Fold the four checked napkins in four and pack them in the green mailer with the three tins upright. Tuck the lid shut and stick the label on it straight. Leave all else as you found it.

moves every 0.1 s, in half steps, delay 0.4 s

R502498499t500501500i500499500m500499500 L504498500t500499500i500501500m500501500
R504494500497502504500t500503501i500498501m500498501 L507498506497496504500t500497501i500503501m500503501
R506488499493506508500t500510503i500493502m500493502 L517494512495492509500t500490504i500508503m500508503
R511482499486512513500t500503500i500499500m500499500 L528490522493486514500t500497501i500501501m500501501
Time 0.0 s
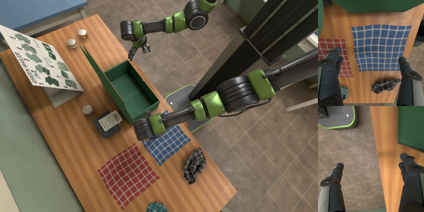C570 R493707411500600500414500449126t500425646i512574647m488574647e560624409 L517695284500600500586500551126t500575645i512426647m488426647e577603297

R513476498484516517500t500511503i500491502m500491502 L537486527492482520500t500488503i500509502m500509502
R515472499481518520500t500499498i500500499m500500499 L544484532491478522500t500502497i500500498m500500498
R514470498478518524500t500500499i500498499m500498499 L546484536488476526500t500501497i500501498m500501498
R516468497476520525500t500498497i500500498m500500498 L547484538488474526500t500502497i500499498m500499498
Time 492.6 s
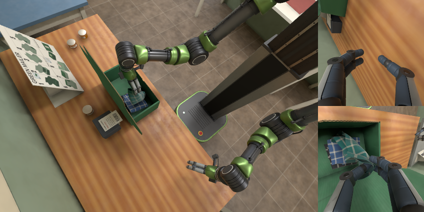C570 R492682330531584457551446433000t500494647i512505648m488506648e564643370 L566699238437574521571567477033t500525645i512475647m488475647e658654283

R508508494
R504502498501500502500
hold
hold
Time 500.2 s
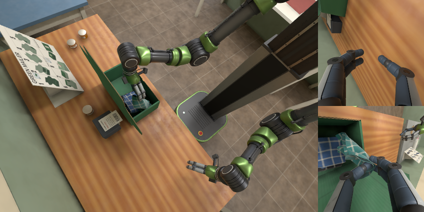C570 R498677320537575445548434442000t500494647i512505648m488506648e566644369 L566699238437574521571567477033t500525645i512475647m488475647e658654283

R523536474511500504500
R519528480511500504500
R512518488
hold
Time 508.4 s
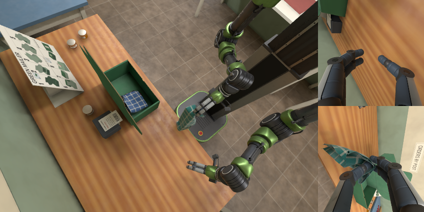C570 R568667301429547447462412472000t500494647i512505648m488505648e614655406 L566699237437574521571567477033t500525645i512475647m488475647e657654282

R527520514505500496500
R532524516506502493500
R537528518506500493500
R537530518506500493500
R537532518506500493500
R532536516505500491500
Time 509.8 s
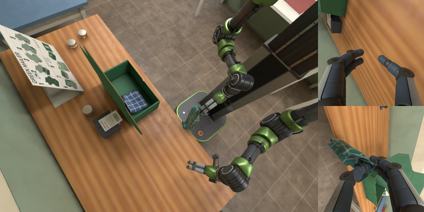C570 R579682306434558451454418466000t500494647i512505648m488505648e613654412 L566699238437574521571567477033t500525645i512475647m488475647e657654282

R494564496503500496500
R493558494503500496500
R490550494502500495500
R487542491504500494500
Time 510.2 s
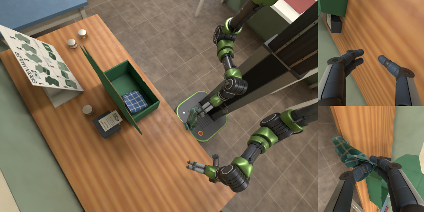C570 R578693306435559452452420465000t500494647i512505648m488505648e613654412 L566699237437574521571567477033t500525645i512475647m488475647e657654282

R483536488506500493500
R482534486506500493500
R479534483506498493500
R475532481505500491500
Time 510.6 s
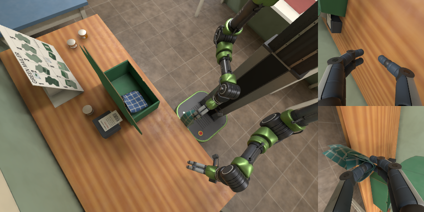C570 R577703305437562453450421463000t500494647i512505648m488505648e614654410 L566699237437574521571567477033t500525645i512475647m488475647e657654282

R473530480506500490500
R470526479506500490500
R470522479507500492500
R469518477507500492500
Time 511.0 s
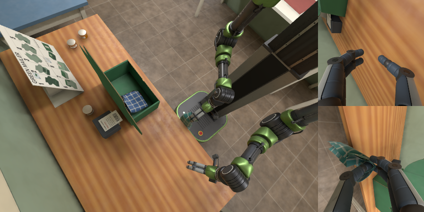C570 R574709302440566455447425461000t500494647i512505648m488505648e615655404 L566699237437574521571567477033t500525645i512475647m488475647e657654282

R472516478507500492500
R471512481506500490500
R473508480506500490500
R473506480506500490500
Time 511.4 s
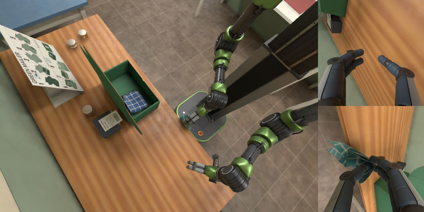C570 R568714299443570458444429458000t500494647i512505648m488505648e614657397 L566699237437574521571567477033t500525645i512475647m488475647e657654282

R473504480507500492500
R470502479506500490500
R470504479506500490500
R469504477506500490500
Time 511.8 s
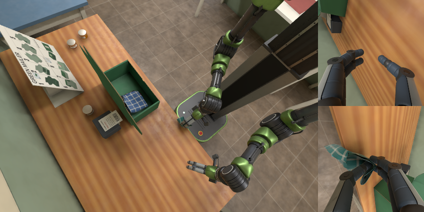C570 R564716295447575460440434455000t500494647i512505648m488505648e612657389 L566699237437574521571567477033t500525645i512475647m488475647e657654283

R469502477506500490500
R469502477508500489500
R470502479508500489500
R470500479507500492500
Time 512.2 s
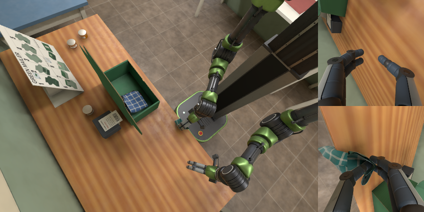C570 R559717291451579463436439453000t500494647i512505648m488505648e609657381 L566699237437574521571567477033t500525645i512475647m488475647e657654283

R473500480507500492500
R475500481507500492500
R477500484505500491500
R481500487506500493500
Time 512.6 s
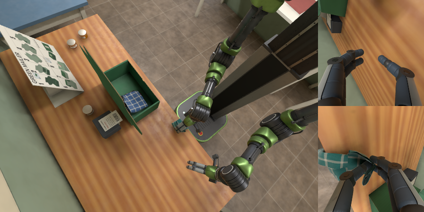C570 R554718287456584467433445450000t500495647i512505648m488505648e604656373 L566699237437574521571567477033t500525645i512475647m488475647e657654283

R483500488504500494500
R487500491
R491500495
hold
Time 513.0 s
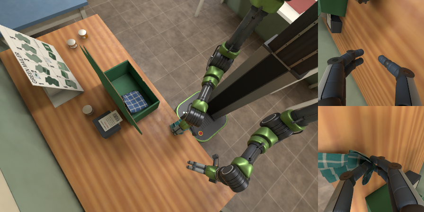C570 R549718284460587470431450448000t500495647i512505648m488505648e600654367 L566699237437574521571567477033t500525645i512475647m488475647e657654283

hold
hold
hold
R501498502
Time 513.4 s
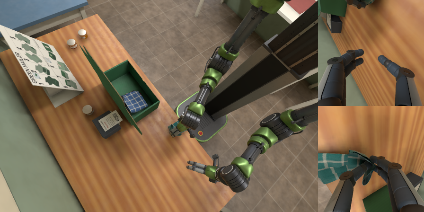C570 R547718282462588472429453447000t500495647i512505648m488505648e599654364 L566699237437574521571567477033t500525645i512475647m488475647e658654283

hold
hold
hold
hold
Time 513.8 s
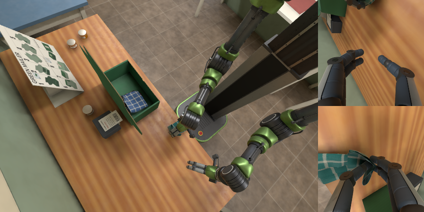C570 R547718282462588472429453447000t500495647i512505648m488505648e599654364 L566699237437574521571567477033t500525645i512475647m488475647e658654283

hold
hold
hold
hold
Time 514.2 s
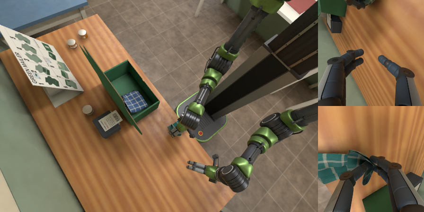C570 R547718282462588472429453447000t500495647i512505648m488505648e599654364 L566699237437574521571567477033t500525645i512475647m488475647e658654283

hold
hold
hold
hold
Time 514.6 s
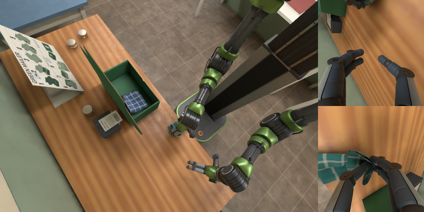C570 R547718282462588472429453447000t500495647i512505648m488505648e599654364 L566699237437574521571567477033t500525645i512475647m488475647e658654283

hold
hold
hold
L503502507507496501500
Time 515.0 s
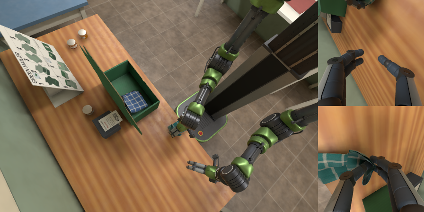C570 R547718282462588472429453447000t500495647i512505648m488505648e599654364 L566699237437574521571567477033t500525645i512475647m488475647e658654283

L507504514515490504500i500501500m500501500
L509508520522484505500
L511510523527482505500
L512510525529480506500
L514510529531478505500t500499500
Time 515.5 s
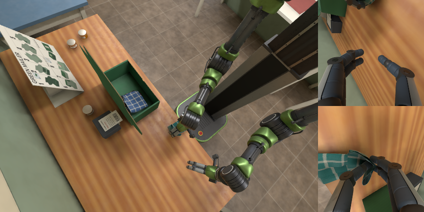C570 R547718282462588472429453447000t500495647i512505648m488505648e599654364 L567700238436574522571567479033t500525645i512475647m488475647e658654283

L516512530534476506500
L517514532537476507500
L516514534539474508500
L516514534541474507500
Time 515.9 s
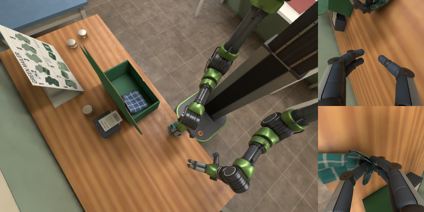C570 R547718282462588472429453447000t500495647i512505648m488505648e599654364 L568701242431568526570572497032t500525645i512476647m488476647e661655284

L515514537541472507500
L514516535541472507500
L514516535539472508500
L514516535539474508500t500499500i500501500m500501500
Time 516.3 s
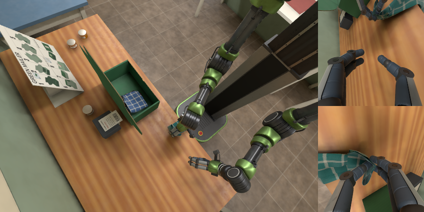C570 R547718282462588472429453447000t500495647i512505648m488505648e599654364 L570703247425560529566572522031t500524645i512476647m488476647e665656286

L513514536539474508500
L513516536538474506500
L510516535536476505500
L507516534534476506500
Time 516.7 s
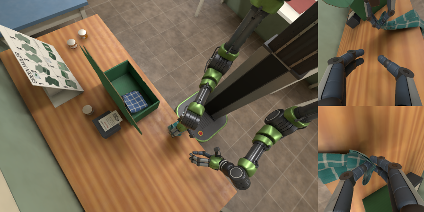C570 R547718282462588472429453447000t500495647i512505648m488505648e598654364 L572706252418550529557566548031t500524645i512476647m488476647e669656290

L504514531532478507500
L502514532532478507500
L502514532529480506500
L500516533529480506500
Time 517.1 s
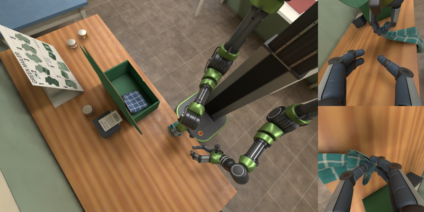C570 R547718282462588472429453447000t500495647i512505648m488505648e598654364 L574708258412541526546555569029t500523645i512477647m488477647e673657293

L499516536529480506500
L497516535531478505500
L496516537531478505500
L495516536529480506500
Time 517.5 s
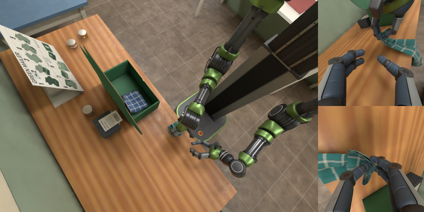C570 R547718282462588472429453447000t500495647i512505648m488505648e598654364 L574711263408533522535543583029t500523645i512477647m488477647e676657296

L495516536529480506500
L495516536527482505500
L494516534525482506500
L495514531522484505500
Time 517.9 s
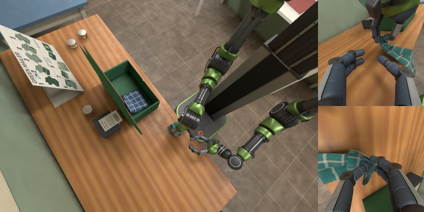C570 R547718282462588472429453447000t500495647i512505648m488505648e598654364 L573714269405527515523528593029t500523645i512477647m488477647e678657299

L495512527522486505500
L496510524520488504500
L495508522517488503500
L496508520512490503500
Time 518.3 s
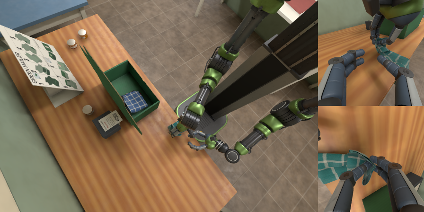C570 R547718282462588472429453447000t500495647i512505648m488505648e598654364 L572716274403522509512514598029t500523645i512477647m488477647e680657300

hold
L502502508504498500500
hold
hold
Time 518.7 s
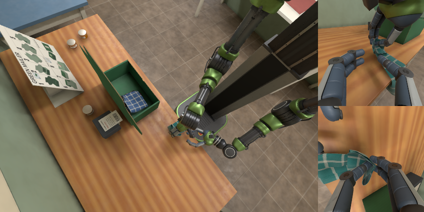C570 R547718282462588472429453447000t500495647i512505648m488505648e598654364 L571718278402520504504503600029t500523645i512477647m488477647e681657301

hold
L492500502i500501500
L484504503t500496499i500503499m500503499
L476506505t500498500i500503500m500503500
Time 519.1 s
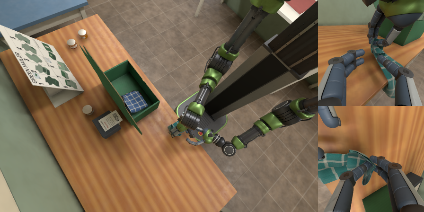C570 R547718282462588472429453447000t500495647i512505648m488505648e598654364 L571719279402519503503500600029t500523645i512477647m488477647e682657301

L471508505t500498499i500502499
L469508506t500498500i500502500m500502500
L469508504
L469506506t500495499i500503499m500503499
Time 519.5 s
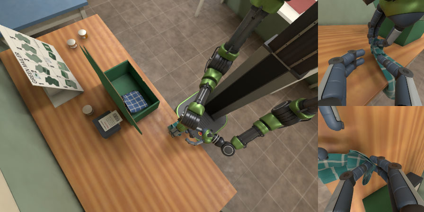C570 R547718282462588472429453447000t500495647i512505648m488505648e598654364 L569719279402519503503500600025t500521645i512479646m488479646e680657300

L470506503t500501500i500500501m500501500
L472506502t500498499i500502499m500503499
L472504502t500501500i500500501m500500501
L477504502t500496499i500503499m500502499
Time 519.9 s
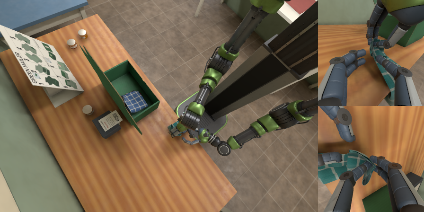C570 R547718282462588472429453447000t500495647i512505648m488505648e598654364 L563721280402519503503500600021t500519645i512481646m488481646e676657297

L481502502t500494499i500504499m500504499
Lt500493498i500505498m500505498
Lt500504502i500498501m500498501
hold
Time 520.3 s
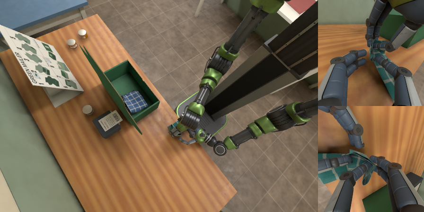C570 R547718282462588472429453447000t500495647i512505648m488505648e598654364 L559722280402519503503500600019t500518644i512482646m488482646e671657294

hold
hold
hold
Lt500498499i500501500m500501500
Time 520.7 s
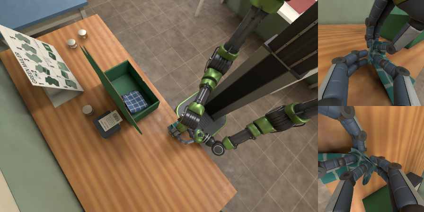C570 R547718282462588472429453447000t500495647i512505648m488505648e598654364 L557722280402519503503500600017t500517645i512483646m488483646e670657294

Lt500494498i500504499m500503499
Lt500498500i500501500m500501500
Lt500497499i500503499m500502499
Lt500501501i500500501m500501501
Lt500498500i500502500m500501500
Lt500499501m500501501
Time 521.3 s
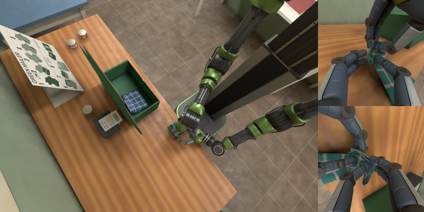C570 R547718282462588472429453447000t500495647i512505648m488505648e598654364 L557722280402519503503500600015t500516645i512484646m488484646e670657294

Lt500499500m500501500
L502498499t500496499i500504499m500504499
Lt500499500i500501500m500501500
Lt500496499i500502499m500503499
Lt500494498i500504499m500505499
Lt500493497i500505498m500506498
Lt500494498i500505499
Li500504499m500503499
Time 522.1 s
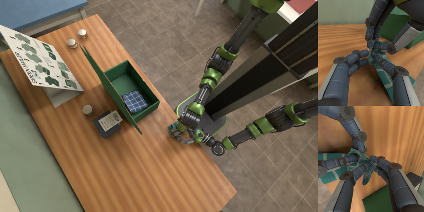C570 R547718282462588472429453447000t500495647i512505648m488505648e598654364 L557722280402519503503500600010t500513645i512487646m488486646e670657294

hold
Lt500498499m500502499
hold
Lt500497499
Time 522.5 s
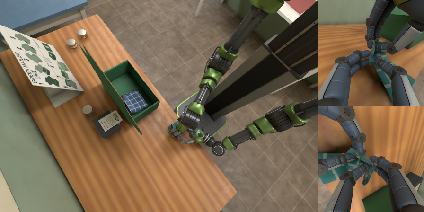C570 R547718282462588472429453447000t500495647i512505648m488505648e598654364 L557722280402519503503500600000t500507643i512491645m488491645e670657294

Li500502500m500502500
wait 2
Li500503499m500503499
hold
R501498502 Lt500497499
R504490503500502500500 L503490501501506502500
R507480506498506501500 L504480500501512502500
R510470506499508503500 L506468499500518500500
R511464508497510504500 L508460498500524500500
R513460509497510504500 L511456499500526500500
R513456509497510504500 L511454499500528500500
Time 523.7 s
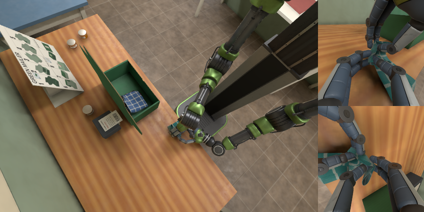C570 R547717283462588472429453448000t500495647i512505648m488505648e599654364 L558722280402519504504500600000t500506643i512493645m488492645e670657293

R514454511498512505500 L511452499500528500500
R516454510498512505500 L512452501498526501500
R517458512498510505500 L511456504500520500500
R518460514497508504500 L512458507500514500500
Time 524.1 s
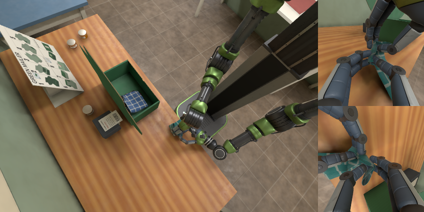C570 R549712284459587473427451452000t500495647i512505648m488505648e601655367 L559715280403519517517499598000t500506643i512493645m488492645e669657293

R518462516495506504500 L514462511500508500500
R524464518496504506500 L519464513
R528466522496502506500 L524466518
R532466525496500506500 L528466522
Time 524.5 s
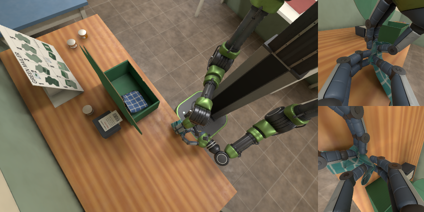C570 R551704285455585475426448457000t500495647i512505648m488505648e603655369 L560708280407519530531500595000t500506643i512493645m488492645e669657292

R535468528496500506500 L534466526
R538468529 L539466530
R541470529498500505500 L540468532
R541470531498500505500 L541470531
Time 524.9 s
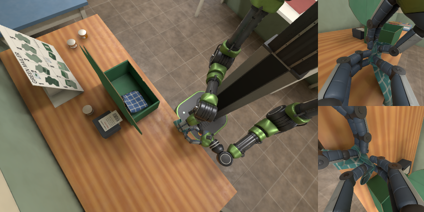C570 R555698288452583474427445460000t500495647i512505648m488505648e605656374 L564702282407520533533500594000t500506643i512493645m488492645e674657295

R541472531498500505500 L541472531
R539474530498500505500 L541474531
R535476528497500504500 L539476530
R533480527497500504500 L534478526
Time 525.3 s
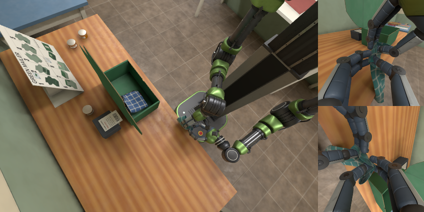C570 R561693293449582472428442461000t500495647i512505648m488505648e609657380 L570697287407520532533500594000t500506643i512493645m488492645e682657301

R527482520 L528482522
R521486517 L522486518
R514490511 L514490511
hold
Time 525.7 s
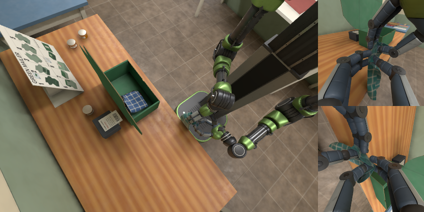C570 R567689297447580471430440462000t500495647i512505648m488505648e611657386 L576692292407519532533500594000t500506643i512493645m488492645e689656307

R504498503
L501498502
hold
hold
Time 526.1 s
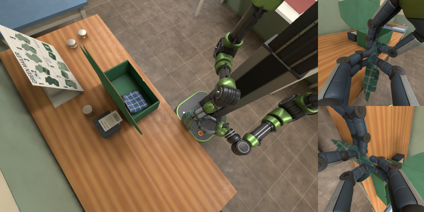C570 R570687300446579471431439462000t500495647i512505648m488505648e612657389 L580690294407519532533500594000t500506643i512493645m488492645e692655309

hold
hold
hold
hold
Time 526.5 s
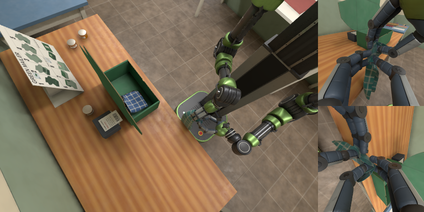C570 R570687300446579471430439462000t500495647i512505648m488505648e612657389 L580690294407519533533500594000t500506643i512493645m488492645e692655309

hold
hold
hold
Rt500510495i500491496m500492496
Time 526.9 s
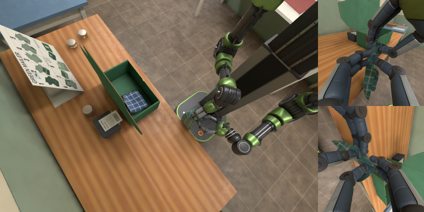C570 R570687300446579471430439462000t500495647i512505648m488505648e612657389 L580690294407519533533500594000t500506643i512493645m488492645e692655309

Rt500509496i500492497m500494497
Rt500508497i500493497
Rt500507497i500494497m500495497
Rm500495498
Rt500506498i500494498
Rm500495498
Ri500494498
Rt500505498m500496498
Ri500495498
L502498499500502500500
L505498496500504500500
